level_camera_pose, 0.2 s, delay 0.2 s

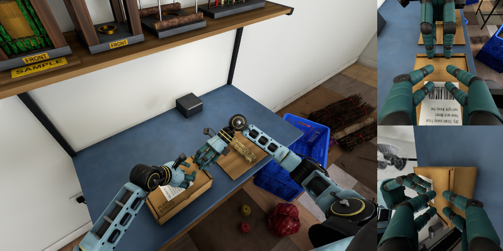R 49 642 380, -65 58 -49, 46 81 35, 11, tips 18 -15 131, 19 12 130, -19 12 130, -19 -15 131. L -1 637 339, 55 71 44, 60 4 -80, 22, tips 19 19 131, 19 -19 131, -19 -19 131, -19 17 131. Base. Camera 743, 0 74 68, 100 0 0
R512660345435558451546581535011t500500500i500500500m500500500r500500500 L500659335555571544560504420022t500500500i500500500m500500500r500500500 B500500500

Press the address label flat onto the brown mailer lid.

R512661345435559451547581535021i500511503m500511503 L492660326555571544560504420022i500500499r500506502
